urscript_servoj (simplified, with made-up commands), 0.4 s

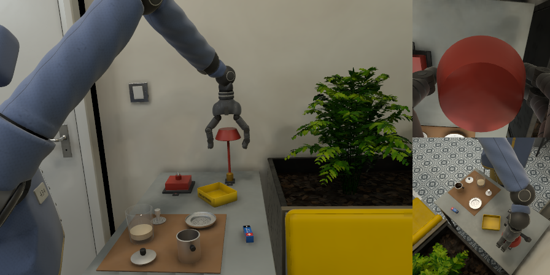R joints 141 -7 -140 85 -34 54 -145, 801 153 984, 1 2 -100, 89 -46 0, 113, tips 0 -71 176, 15 64 178, -15 64 178. Torso joints 459. Base. Camera 297 -928 1279, 35 91 -22, 93 -37 -6
servoj([2.4576, -0.1234, -2.4379, 1.4798, -0.5922, 0.9382, -2.5300])
rq_move(66)
set_thumb([0.000, -0.071, 0.176])
set_index([0.015, 0.064, 0.178])
set_middle([-0.015, 0.064, 0.178])
set_torso([0.459])
set_base([0.000, 0.000, 0.0000])

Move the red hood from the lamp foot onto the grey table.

servoj([2.5015, -0.1276, -2.4419, 1.4453, -0.6006, 1.0095, -2.5475])
rq_move(59)
set_thumb([0.000, -0.070, 0.176])
set_index([0.015, 0.069, 0.177])
set_middle([-0.015, 0.069, 0.178])
set_base([0.000, 0.000, 0.0004])
